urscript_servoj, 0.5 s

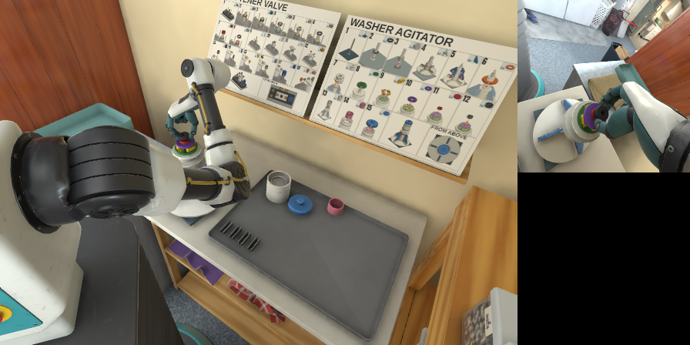R joints 30 32 102 72 -109 -48, 472 -283 281, 0 0 -100, 27 96 0, 24, tips 16 29 123, 23 68 125, 6 68 125, -10 40 64, -21 39 57. Torso joints 426. Base. Camera -299 -286 820, 70 -22 -68, -27 -96 3
servoj([0.5252, 0.5570, 1.7868, 1.2562, -1.8994, -0.8337])
rq_move(190)
set_thumb([0.016, 0.029, 0.123])
set_index([0.023, 0.068, 0.125])
set_middle([0.006, 0.068, 0.125])
set_ring([-0.010, 0.040, 0.064])
set_little([-0.021, 0.039, 0.057])
set_torso([0.426])
set_base([0.000, 0.000, 0.0000])

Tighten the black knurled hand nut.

servoj([0.3115, 0.5051, 2.1008, 0.7444, -1.6787, -0.0875])
rq_move(236)
set_thumb([0.020, 0.067, 0.105])
set_index([0.021, 0.046, 0.118])
set_middle([0.005, 0.047, 0.116])
set_ring([-0.009, 0.040, 0.060])
set_little([-0.020, 0.040, 0.054])
set_base([0.000, 0.000, 0.0001])
